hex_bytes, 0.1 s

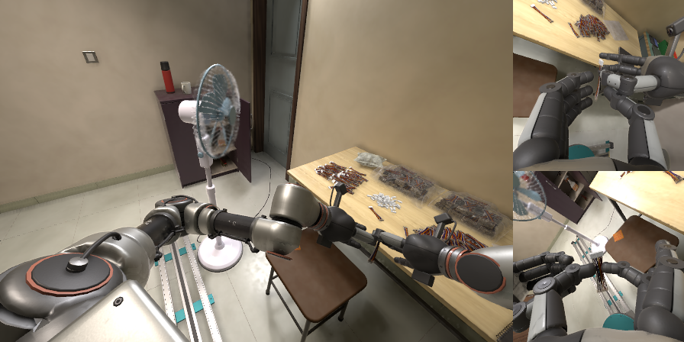R 317 434 337, -31 56 77, 83 55 -7, 6, tips 0 -12 128, 23 87 141, 0 12 131, -23 87 141. L 265 414 325, 83 55 7, 40 -50 -77, 16, tips 0 17 145, 23 -16 147, 0 -16 146, -23 -16 147. Base. Camera 1385, 0 55 83, 100 0 0

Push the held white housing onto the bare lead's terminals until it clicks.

800800800800800800FFF8008008008008008008008008008008008007FC7FA83480E7FE7F7DD5800800800800800800800800800800800800800800800
